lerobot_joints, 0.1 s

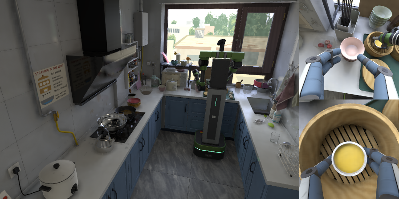R joints -25 31 51 19 -42 124, 690 49 245, 30 -14 -94, -43 -90 0, 61, tips 0 -40 145, 12 38 147, -12 38 147. L joints 23 -10 135 52 -94 73, 497 269 465, 69 4 -72, 7 -100 0, 40, tips 0 29 146, 12 -28 147, -12 -28 147. Torso joints 716. Base. Camera -2898 259 1437, 90 23 -38, 25 -97 0
{"right_j1.pos": -24.9, "right_j2.pos": 31.4, "right_j3.pos": 51.2, "right_j4.pos": 18.9, "right_j5.pos": -41.9, "right_j6.pos": 123.8, "right_grip.pos": 48, "right_thumb_x.pos": 0.0, "right_thumb_y.pos": -39.9, "right_thumb_z.pos": 145.4, "right_index_x.pos": 11.5, "right_index_y.pos": 38.1, "right_index_z.pos": 146.7, "right_middle_x.pos": -11.5, "right_middle_y.pos": 38.4, "right_middle_z.pos": 146.7, "left_j1.pos": 23.0, "left_j2.pos": -9.6, "left_j3.pos": 134.5, "left_j4.pos": 51.7, "left_j5.pos": -94.4, "left_j6.pos": 73.2, "left_grip.pos": 32, "left_thumb_x.pos": 0.0, "left_thumb_y.pos": 29.0, "left_thumb_z.pos": 145.5, "left_index_x.pos": 11.5, "left_index_y.pos": -27.7, "left_index_z.pos": 146.6, "left_middle_x.pos": -11.5, "left_middle_y.pos": -27.9, "left_middle_z.pos": 146.7, "t1.pos": 715.8, "forward.pos": 0.0, "left.pos": 0.0, "turn_left.pos": 0.0}

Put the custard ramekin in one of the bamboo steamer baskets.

{"right_j1.pos": -24.9, "right_j2.pos": 31.5, "right_j3.pos": 51.0, "right_j4.pos": 19.0, "right_j5.pos": -41.8, "right_j6.pos": 123.8, "right_grip.pos": 51, "right_thumb_x.pos": 0.0, "right_thumb_y.pos": -41.9, "right_thumb_z.pos": 145.4, "right_index_x.pos": 11.5, "right_index_y.pos": 40.1, "right_index_z.pos": 146.7, "right_middle_x.pos": -11.5, "right_middle_y.pos": 40.4, "right_middle_z.pos": 146.8, "left_j1.pos": 23.0, "left_j2.pos": -9.5, "left_j3.pos": 134.5, "left_j4.pos": 51.7, "left_j5.pos": -94.4, "left_j6.pos": 73.2, "left_grip.pos": 32, "left_thumb_x.pos": 0.0, "left_thumb_y.pos": 28.7, "left_thumb_z.pos": 145.3, "left_index_x.pos": 11.5, "left_index_y.pos": -27.4, "left_index_z.pos": 146.3, "left_middle_x.pos": -11.5, "left_middle_y.pos": -27.6, "left_middle_z.pos": 146.4, "t1.pos": 715.7, "forward.pos": -0.1, "left.pos": 0.0, "turn_left.pos": 0.0}
